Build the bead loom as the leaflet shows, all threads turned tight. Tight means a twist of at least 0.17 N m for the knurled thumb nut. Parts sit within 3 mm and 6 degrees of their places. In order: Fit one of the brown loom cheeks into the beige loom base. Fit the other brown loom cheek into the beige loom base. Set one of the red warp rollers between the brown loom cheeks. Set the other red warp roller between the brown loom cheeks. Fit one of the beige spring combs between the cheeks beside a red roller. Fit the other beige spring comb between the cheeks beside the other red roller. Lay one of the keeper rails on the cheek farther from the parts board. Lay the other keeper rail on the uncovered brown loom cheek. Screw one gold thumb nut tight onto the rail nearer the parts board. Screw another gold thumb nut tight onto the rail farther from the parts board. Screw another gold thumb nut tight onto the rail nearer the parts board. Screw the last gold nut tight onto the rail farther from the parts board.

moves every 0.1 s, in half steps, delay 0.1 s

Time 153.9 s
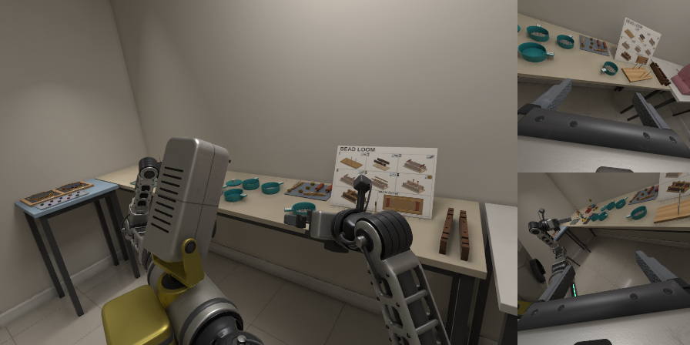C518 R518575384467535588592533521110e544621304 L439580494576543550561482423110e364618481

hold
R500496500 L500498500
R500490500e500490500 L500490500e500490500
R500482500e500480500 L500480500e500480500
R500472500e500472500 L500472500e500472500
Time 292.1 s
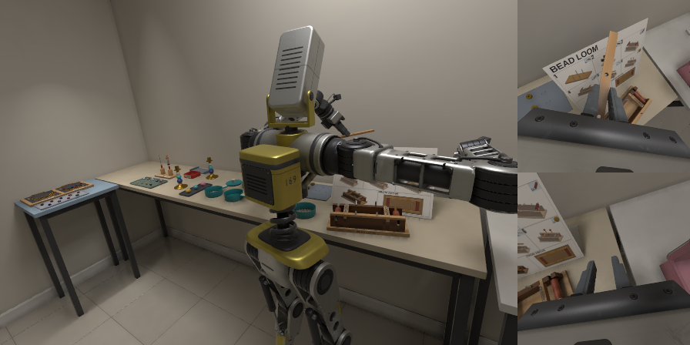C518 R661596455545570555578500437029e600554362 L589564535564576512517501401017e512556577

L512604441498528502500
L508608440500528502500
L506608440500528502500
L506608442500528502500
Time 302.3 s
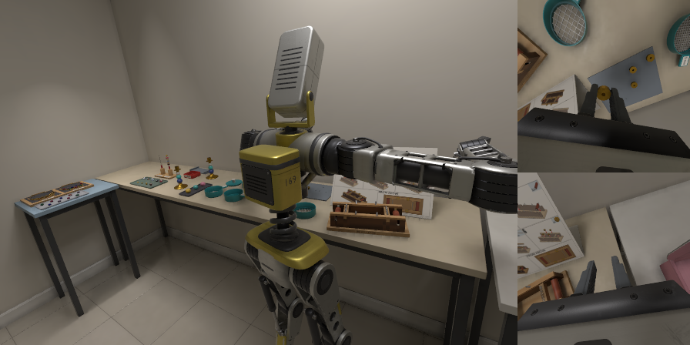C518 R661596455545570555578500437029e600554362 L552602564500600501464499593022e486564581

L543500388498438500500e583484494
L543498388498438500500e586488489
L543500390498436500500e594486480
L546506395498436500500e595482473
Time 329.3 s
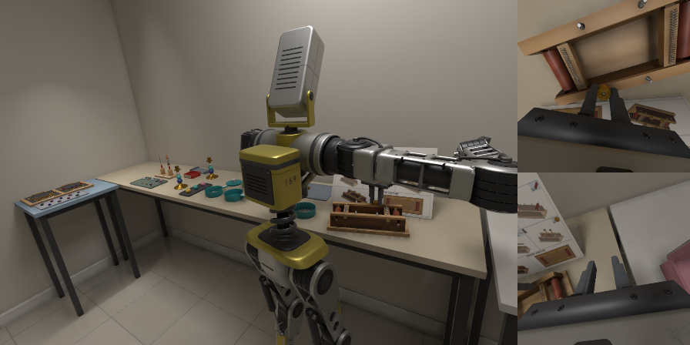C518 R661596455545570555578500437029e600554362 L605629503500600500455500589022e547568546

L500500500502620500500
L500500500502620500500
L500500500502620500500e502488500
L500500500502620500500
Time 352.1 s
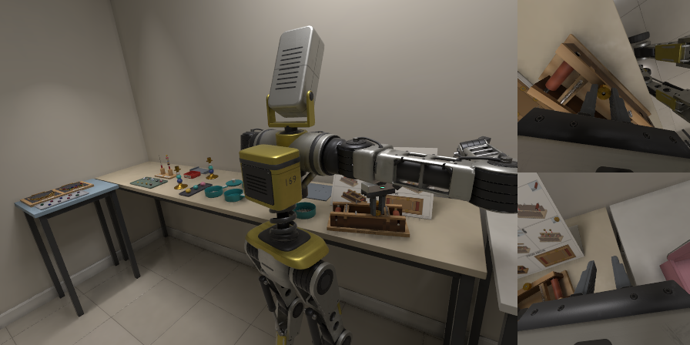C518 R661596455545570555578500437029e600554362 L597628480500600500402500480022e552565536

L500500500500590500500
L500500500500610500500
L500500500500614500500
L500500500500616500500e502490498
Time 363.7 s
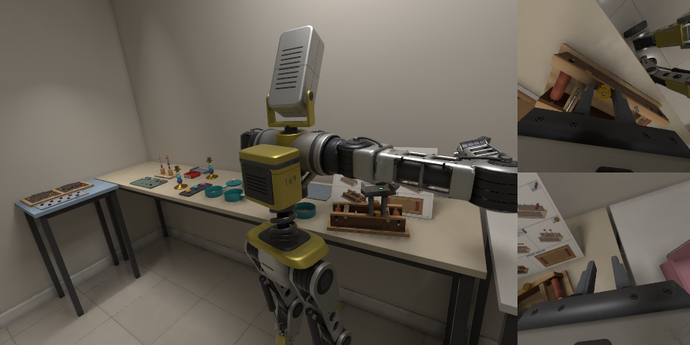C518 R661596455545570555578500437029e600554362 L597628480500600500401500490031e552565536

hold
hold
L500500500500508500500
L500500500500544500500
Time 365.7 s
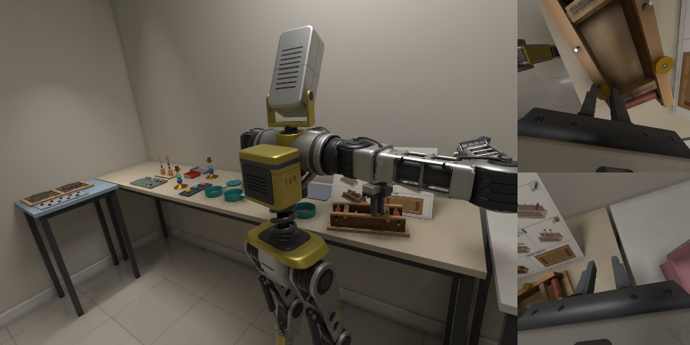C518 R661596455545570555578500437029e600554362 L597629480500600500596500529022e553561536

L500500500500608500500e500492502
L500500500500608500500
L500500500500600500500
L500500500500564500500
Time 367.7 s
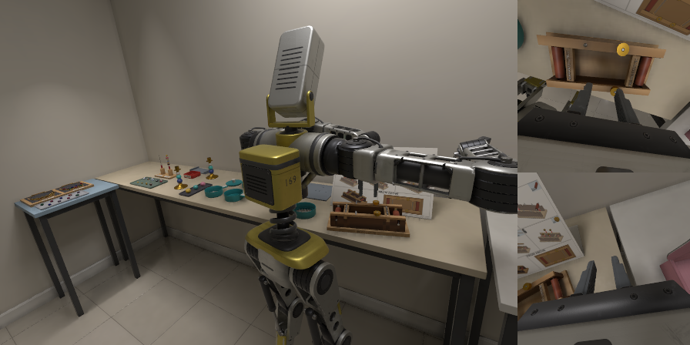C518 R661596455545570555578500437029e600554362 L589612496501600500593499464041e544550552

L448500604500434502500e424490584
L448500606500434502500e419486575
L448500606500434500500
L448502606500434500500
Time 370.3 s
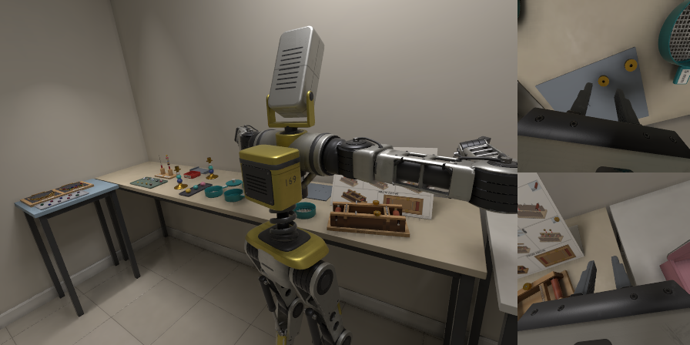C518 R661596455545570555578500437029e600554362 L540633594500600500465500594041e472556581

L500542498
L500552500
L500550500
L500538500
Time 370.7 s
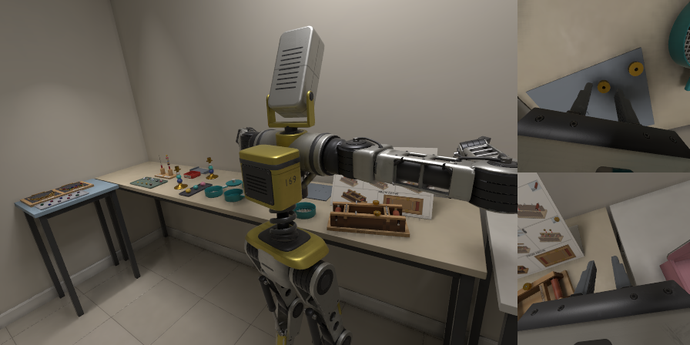C518 R661596455545570555578500437029e600554362 L540643594500600500465500594041e474560581

L500524500
L500512500
L500504500
hold
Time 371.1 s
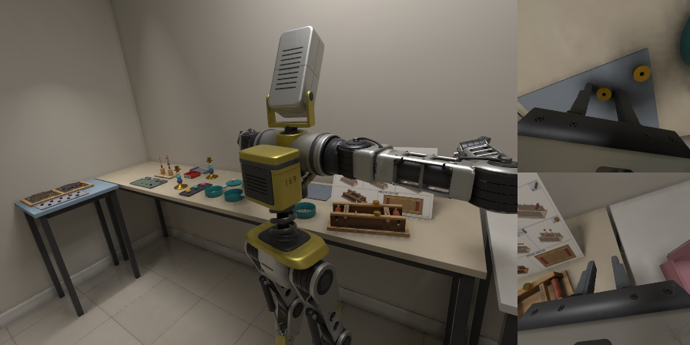C518 R661596455545570555578500437029e600554362 L540646594500600500465500594041e475561581

L500498500500500500460
hold
hold
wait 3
L504476493500496500500
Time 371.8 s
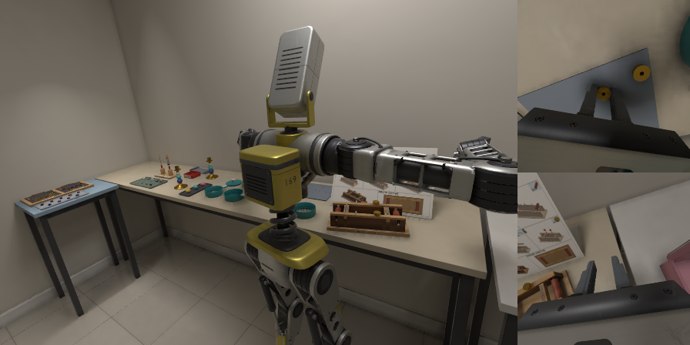C518 R661596455545570555578500437029e600554362 L540646594500600500465500594024e475561581

L512452480500490500500
L531454449500476500500e514482503
L547470420500462500500e532486504
L555478403500454500500
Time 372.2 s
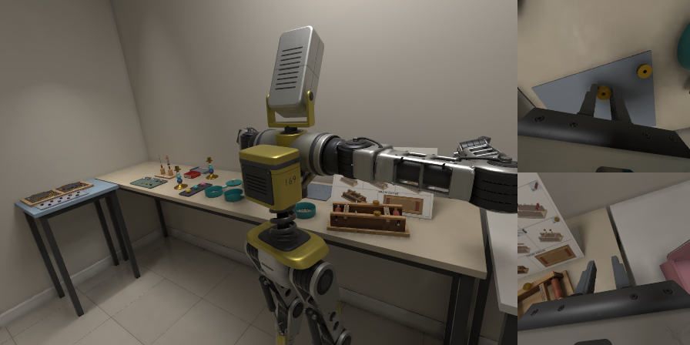C518 R661596455545570555578500437029e600554362 L543639589500600500457500590024e476559581

L555478401500450500500
L555478401500450500500
L557480401498450500500
L557480399498450500500e579496492
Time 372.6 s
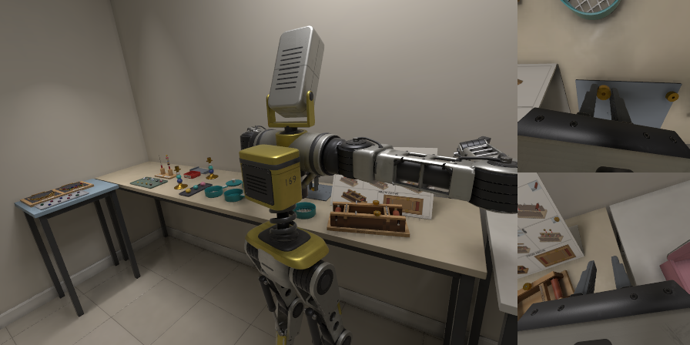C518 R661596455545570555578500437029e600554362 L555634568500600501428499569024e487559582

L555480399498450500500
L555478401500450500500
L555478401500450500500
L557478401500450500500
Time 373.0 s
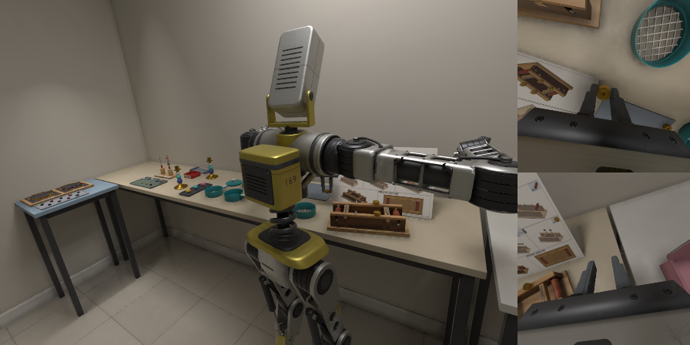C518 R661596455545570555578500437029e600554362 L567629546500600500408500539024e505559579

L557480401498450500500e590498457
L557478401498450498500e588494451
L554478407500454498500e580496447
L542484425500462500500e565500450
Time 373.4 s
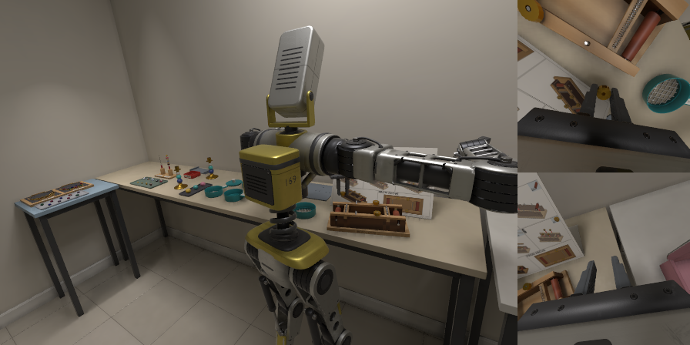C518 R661596455545570555578500437029e600554362 L581624522500600500400500498024e529558567

L529490447500472500500e539500467
L514494472
hold
L502498500498500500500
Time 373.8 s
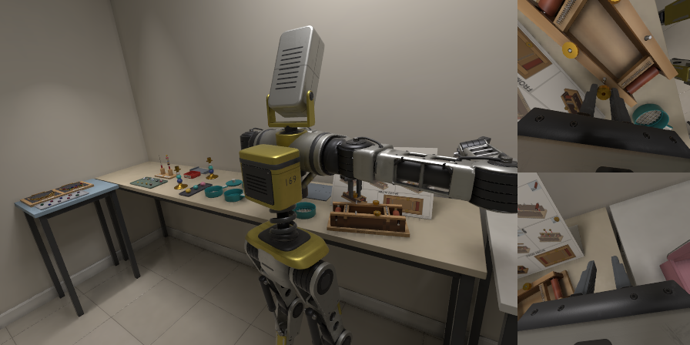C518 R661596455545570555578500437029e600554362 L587622512500600501402500482024e535558562

L500500502
L500502500
L502508490
L506516483
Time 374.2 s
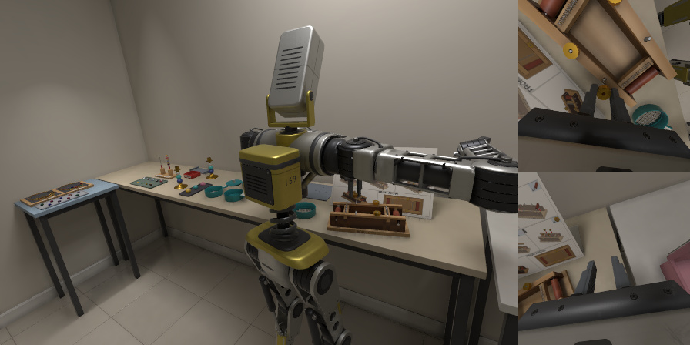C518 R661596455545570555578500437029e600554362 L587622512500600500402500482024e536559562

L505520487
L501520494
L500518500
L500516502
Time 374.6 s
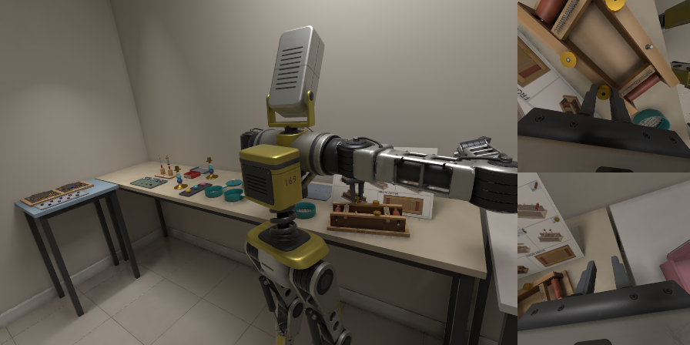C518 R661596455545570555578500437029e600554362 L588626510500600500402500482024e537561560

hold
L500504502
hold
hold
L500504502502546500500
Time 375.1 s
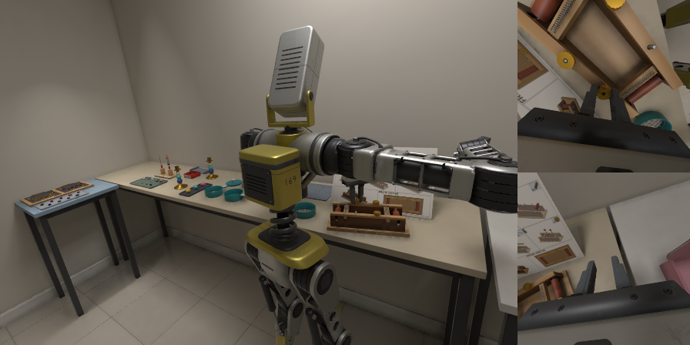C518 R661596455545570555578500437029e600554362 L588627510500600500402500482023e537562560

L500504502502592498500e505492497
L500504502500610498500
L502504502500612500500
L502504500500614500500e502492498
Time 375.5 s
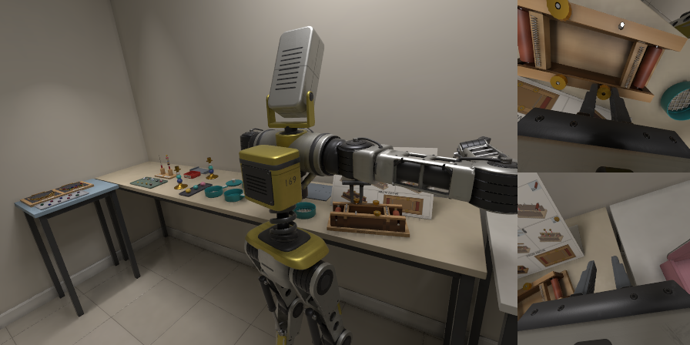C518 R661596455545570555578500437029e600554362 L587627510501600500410500544023e537561560

L502504500500614500500
L502504500500614500500
L502504500500614500500e502494498
L502504500500612498500
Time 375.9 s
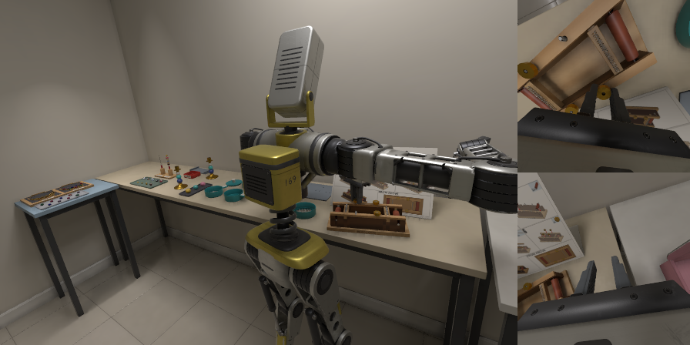C518 R661596455545570555578500437029e600554362 L587627510500600500483500599023e537559560

L502504500500612498500
L502504500500614500500e502492498
L500504500500614500500
L500504500500614498500
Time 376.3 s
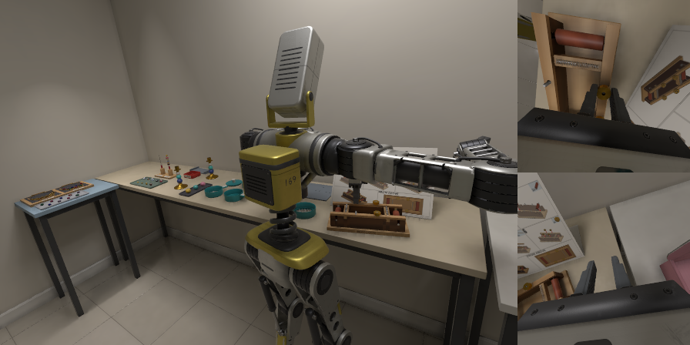C518 R661596455545570555578500437029e600554362 L587628510500600499562500579023e537557560

L500504500500614500500
L500504500500614500500e502494498
L500504500500614500500
L500504500502614498500
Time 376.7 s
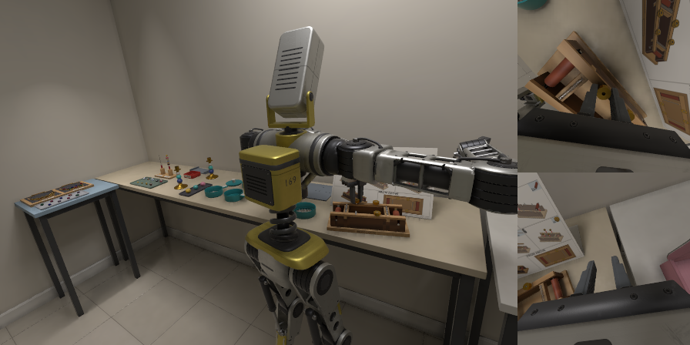C518 R661596455545570555578500437029e600554362 L588628510500600499599500517023e538557560

L500504500500612498500
L500504500500612500500e500496500
L500502500500614500500
L500502500500614500500
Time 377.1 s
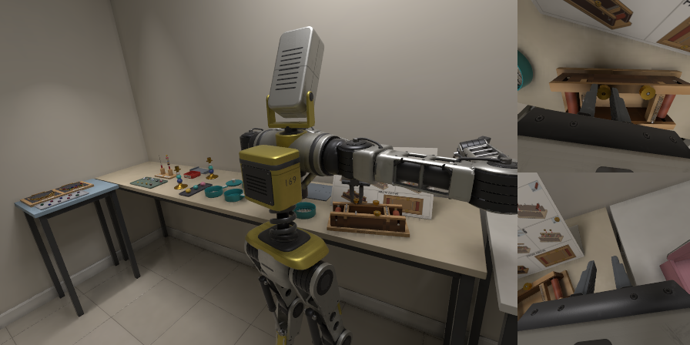C518 R661596455545570555578500437029e600554362 L588628510500600499579500439023e538556560

L500502500500614500500e500496500
L500502500500614498500
L500502500500612498500
L500502500500612500500
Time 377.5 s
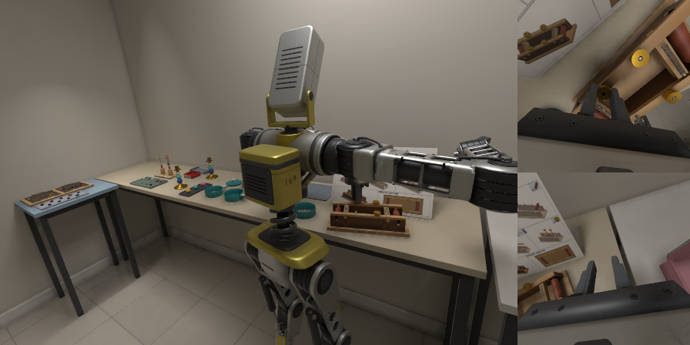C518 R661596455545570555578500437029e600554362 L588628510500600499496499400023e538556560

L500502500502604500500e505494495
L500502500502566500500
L500502500500524500500
hold
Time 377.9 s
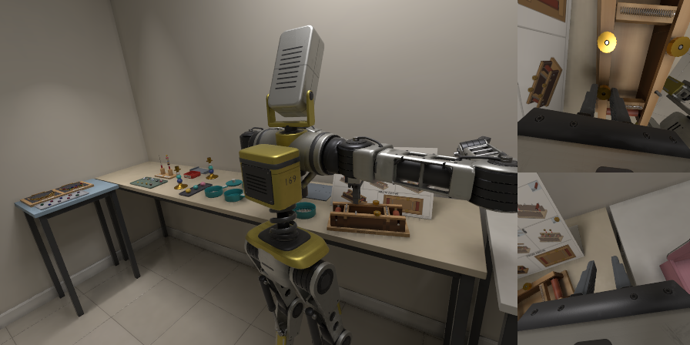C518 R661596455545570555578500437029e600554362 L588628510500600500448500415023e538555559

hold
L500502500500450500510
L500502500500400500500
L500502500500380500500e500504500
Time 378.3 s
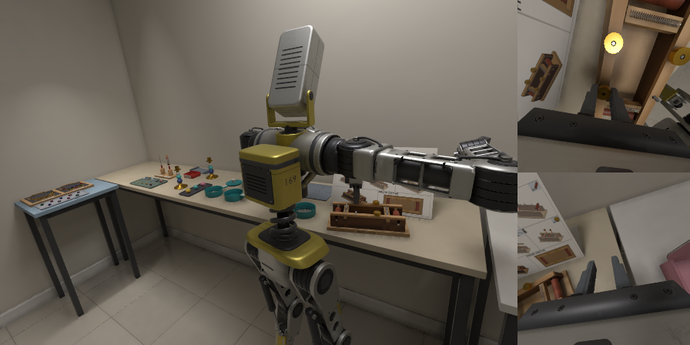C518 R661596455545570555578500437029e600554362 L587628510500600500481500402033e538556559

L500500500500378500500
L500500500498380500500e500500500
L500500500498380500500
L500500500500380500500
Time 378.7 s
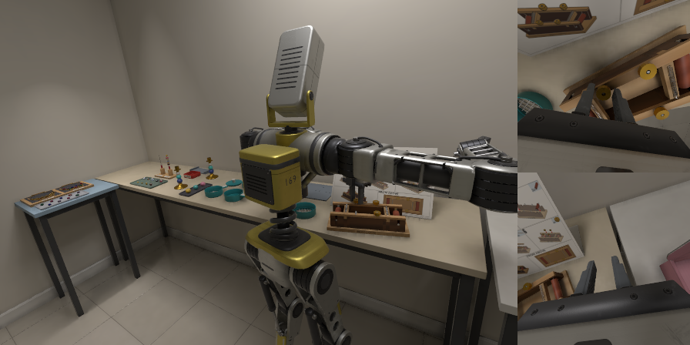C518 R661596455545570555578500437029e600554362 L588628510500600499565499424033e538556560

L500500500500380502500e500502500
L500500500500380502500
L500500500500380500500
L500500500500380500500e500504500
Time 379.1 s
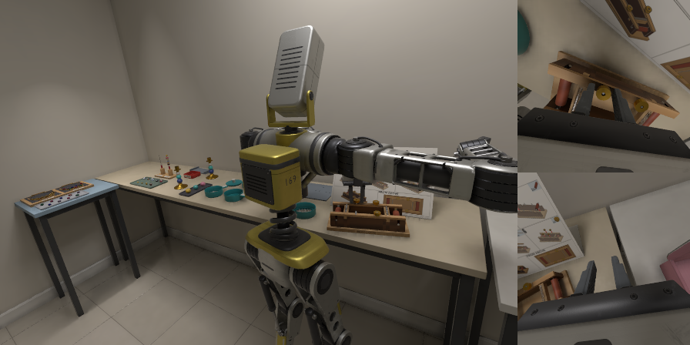C518 R661596455545570555578500437029e600554362 L588628510500600499600500504033e538557560

L500500500500380500500
L500500500500380500500
L500500500500380500500e500502500
L502500500500380500500
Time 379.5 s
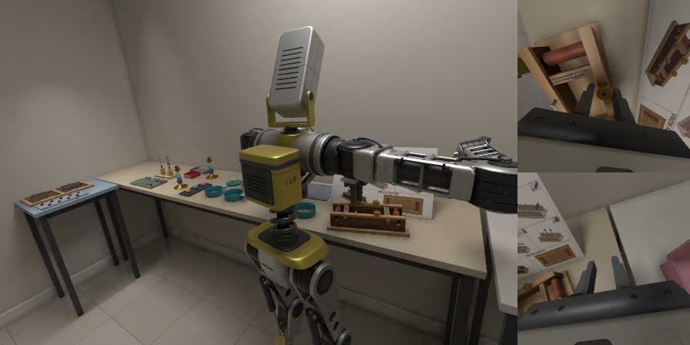C518 R661596455545570555578500437029e600554362 L588628510500600500560500580033e538558560

L500500500498380500500
L500500500498380500500e500504500
L500500502500380502500
L500500500500380502500
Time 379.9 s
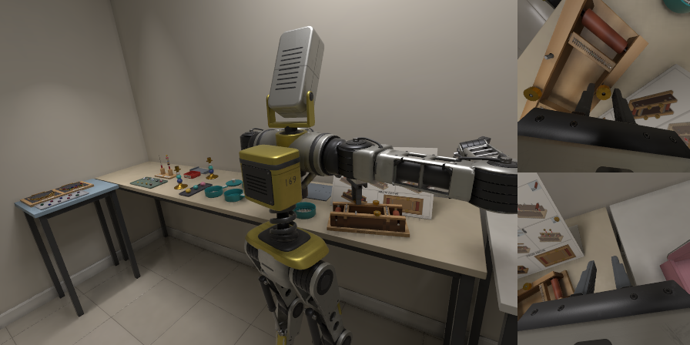C518 R661596455545570555578500437029e600555362 L588628510500600500474500597033e537559560

L500500500500380500500e498504502
L500500500500380500500
L500500500500380500500
L500500500500380500500e498506502
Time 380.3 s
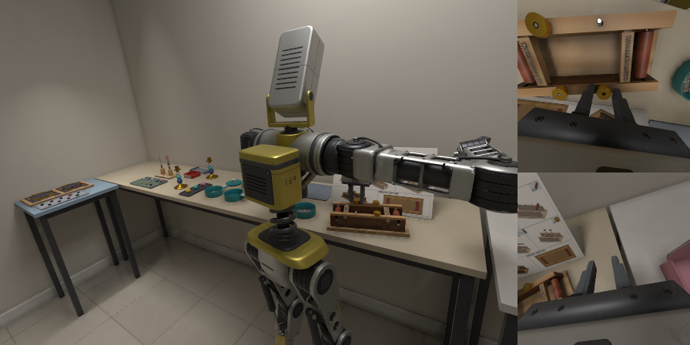C518 R661596455545570555578500437029e600554362 L588628510500600500408500540033e537561560

L500500500500384500500
L500500500500406500500
L500502500500436500481
L500500500500466500500
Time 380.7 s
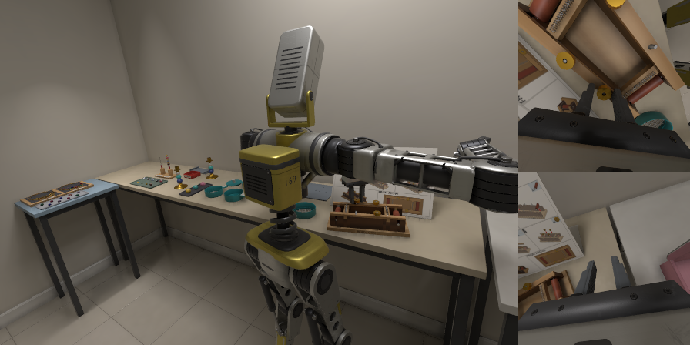C518 R661596455545570555578500437029e600554362 L588628510500600500404500473023e537562560

hold
hold
L500500500500508498500
L500500500500548498500e500490502
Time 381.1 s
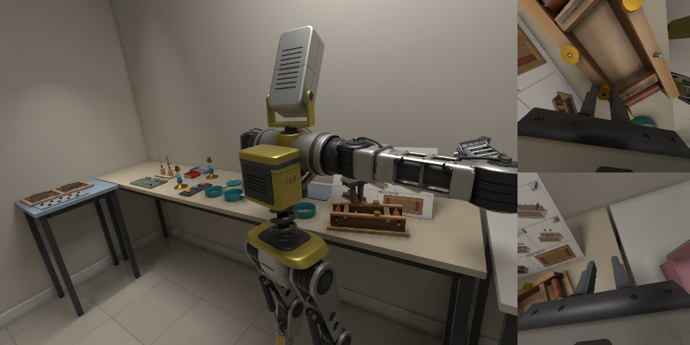C518 R661596455545570555578500437029e600554362 L588628510500600500405500468022e537562560

L500500500500592500500
L500500500500612500500
L500500500500614500500e500490502
L500500500500614500500
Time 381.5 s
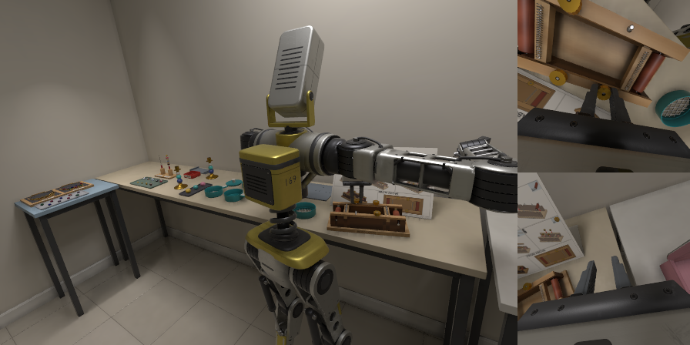C518 R661596455545570555578500437029e600554362 L588628510500600500410500543022e537560560

L500500500500616500500
L500500500500616500500e502492498
L500500500500614498500
L500500500500614498500
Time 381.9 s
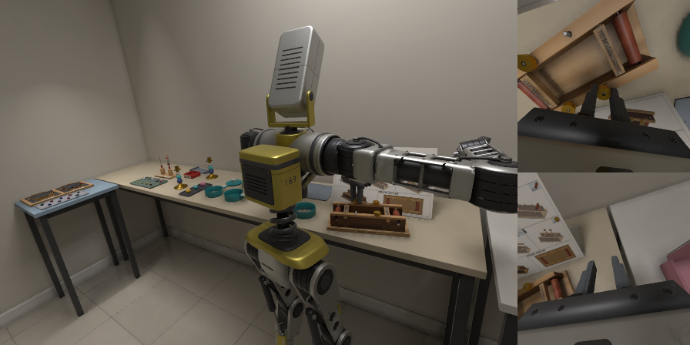C518 R661596455545570555578500437029e600554362 L588628510500600500474500596022e537559560

L500500500500616500500
L500500500500616500500e502492498
L500500500500614500500
L500500500500614500500
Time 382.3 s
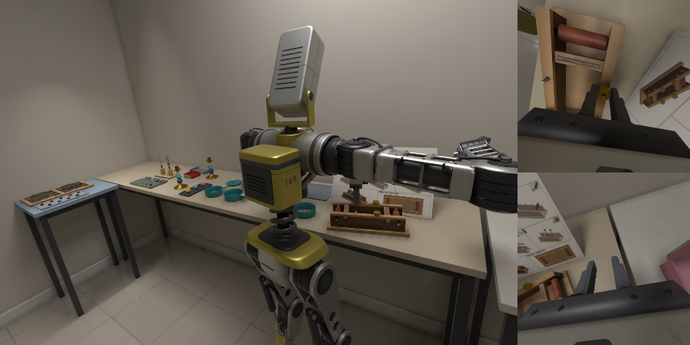C518 R661596455545570555578500437029e600554362 L588628510500600499556501583022e537558560

L500500500500616498500e502492498
L500500500500616498500
L500500500500616500500
L500500500500614498500
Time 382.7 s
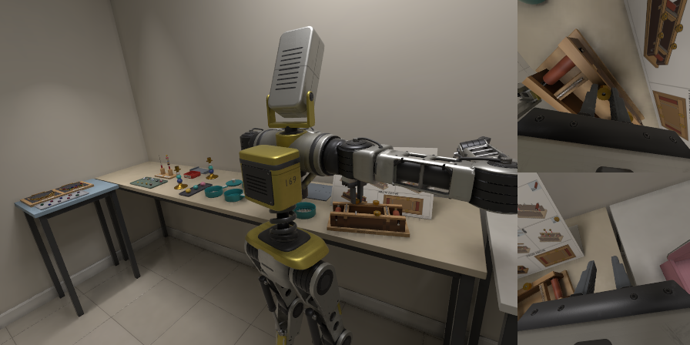C518 R661596455545570555578500437029e600554362 L588628510500600499597500522022e538557560

L500500500500614498500e502490498
L500500500500616498500
L500500500500616498500
L500500500500614498500
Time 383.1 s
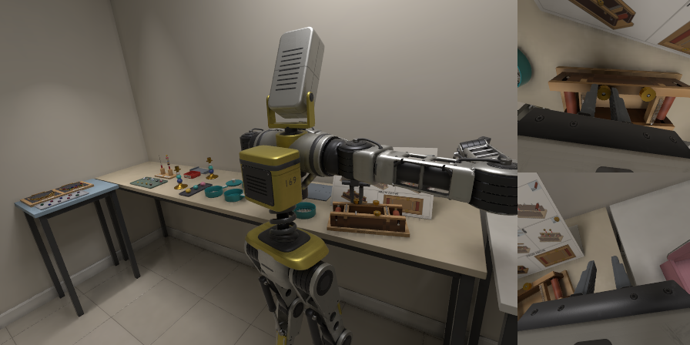C518 R661596455545570555578500437029e600555362 L588628510500600499580500441022e538556560

L500500500500614498500e500494500
L500500500500616498500
L500500500500616500500
L500500500500616500500
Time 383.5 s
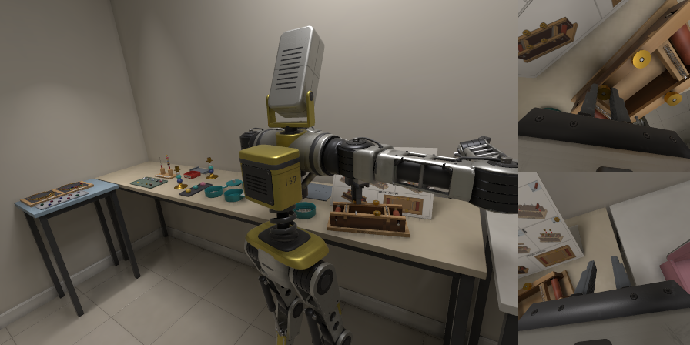C518 R661596455545570555578500437029e600554362 L588628510499600499497499400022e538556559

L500500500500608498500e500494500
L500500500500566498500
L500500500500524500500
hold
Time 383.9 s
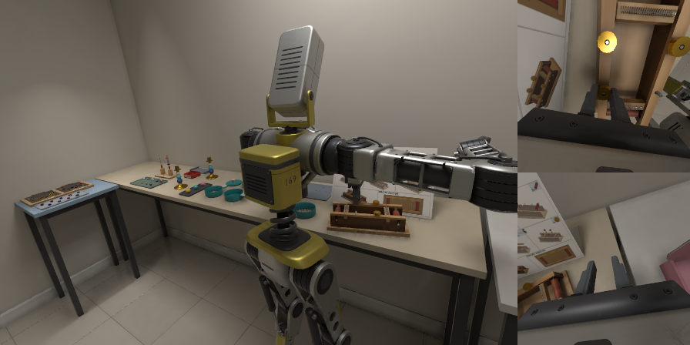C518 R661596455545570555578500437029e600554362 L588628510500600500449500414022e538555559

hold
L500500500500450500511
L500500500500400500500
L500500500500382500500e500502500
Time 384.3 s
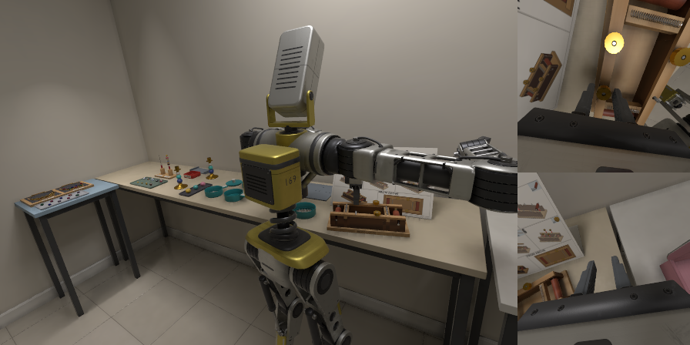C518 R661596455545570555578500437029e600554362 L588628510500600500481500402033e538556559

L500500500500380500500
L500500500500380502500e500500500
L500500500500380502500
L500500500500380500500
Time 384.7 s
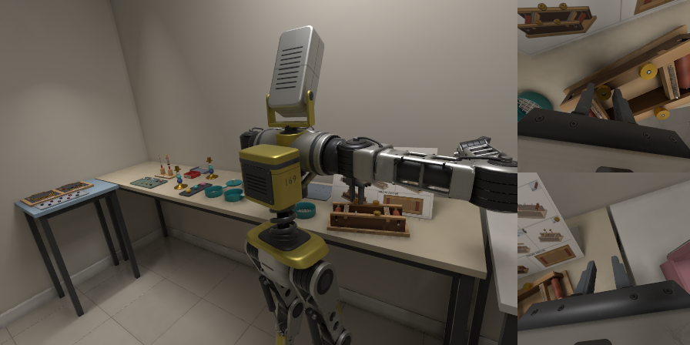C518 R661596455545570555578500437029e600554362 L588628510500600499565500424033e538556559

L500500500500380500500e500502500
L500500500500380500500
L500500500500380500500
L500500500500380500500e500502500
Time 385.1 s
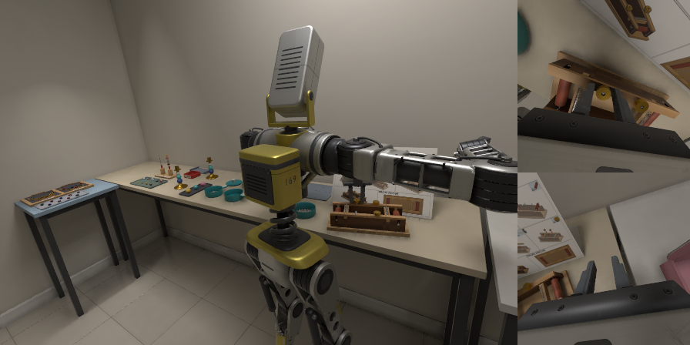C518 R661596455545570555578500437029e600554362 L588628510500600499600500503033e538557560

L500500502500380500500
L500500500500380500500
L500500500498380500500e500502500
L500500500498380500500
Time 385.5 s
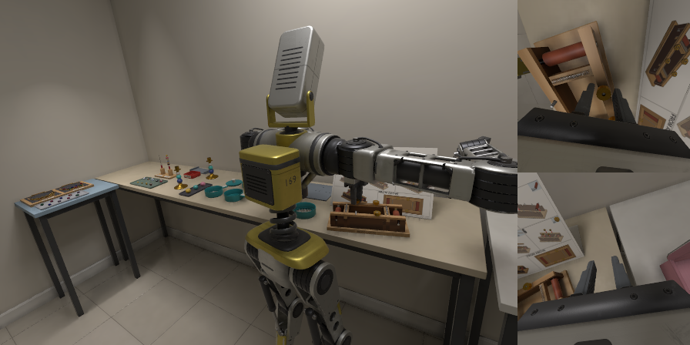C518 R661596455545570555578500437029e600554362 L588628510501600500568500573033e537558560

L500498500500380500500
L500500500500380502500e498504502
L500500500498380502500
L500500500500380500500
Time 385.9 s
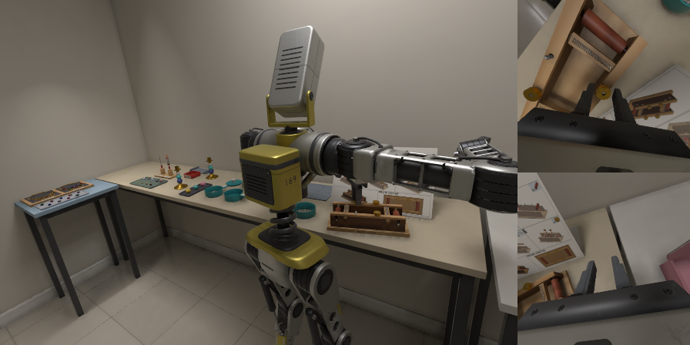C518 R661596455545570555578500437029e600554362 L588628510500600500475501597033e537559560

L500500500500380500500e500504500
L500500500500380500500
L500500500500380500500
L500500500500380500500e498506502
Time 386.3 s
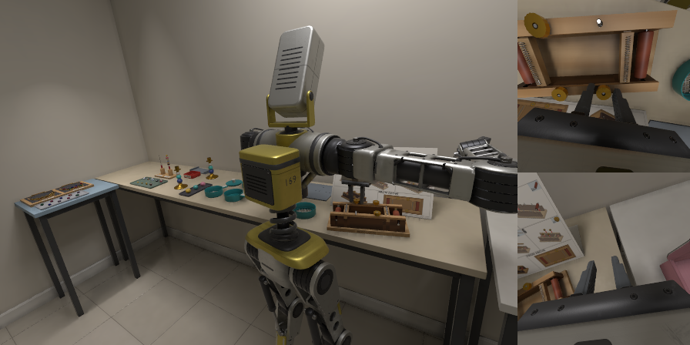C518 R661596455545570555578500437029e600554362 L588628510500600500414500550033e537560560

L500500500500384500500
L500500500500406500500
L500500500498436500481
L500500500500466500500
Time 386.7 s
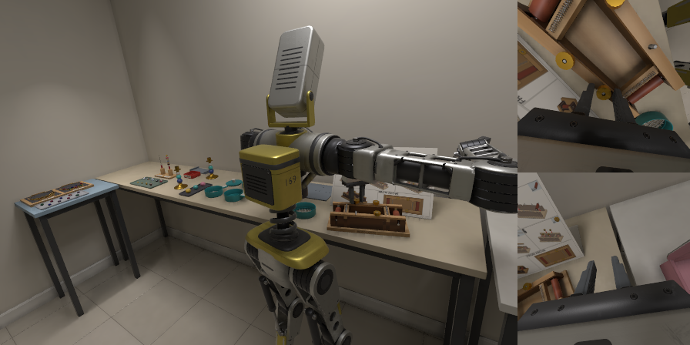C518 R661596455545570555578500437029e600554362 L588628510500600500404500473029e537562560

L500500500
hold
L500500500500508500500
L500500500500548500500e500490502
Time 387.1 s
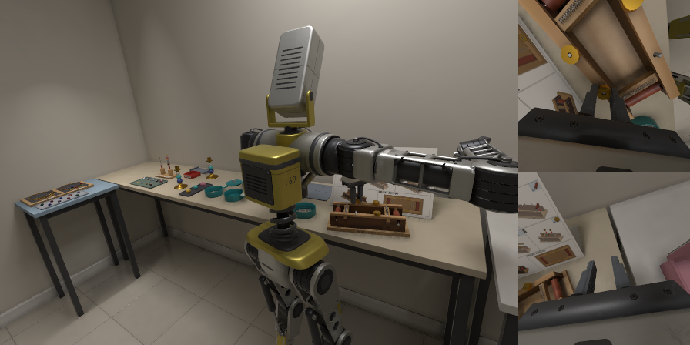C518 R661596455545570555578500437029e600554362 L588628510500600500405500470022e537562560

L500500500500592500500
L500500500500612500500
L500500500500614500500e500490502
L500500500500614500500
